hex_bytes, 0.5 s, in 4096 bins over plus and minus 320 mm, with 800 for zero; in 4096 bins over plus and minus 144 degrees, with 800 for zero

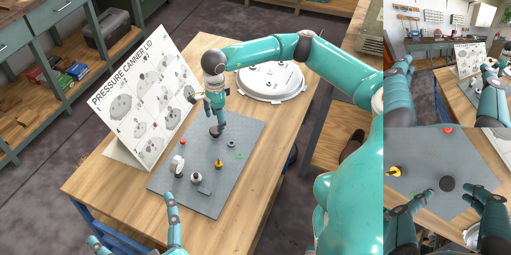R 25 774 712, 1 100 1, -31 0 95, 61, tips 0 -40 146, 12 38 147, -12 38 147. L -138 527 251, -56 7 83, 83 -2 56, 126, tips 0 75 145, 12 -74 147, -12 -74 147. Base. Camera 1709, -5 75 66, 100 7 0

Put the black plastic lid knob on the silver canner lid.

8067FF8B28008008009CA80082D8008007D38008007D3800800800800800800800000800800800800800800800800800800800800
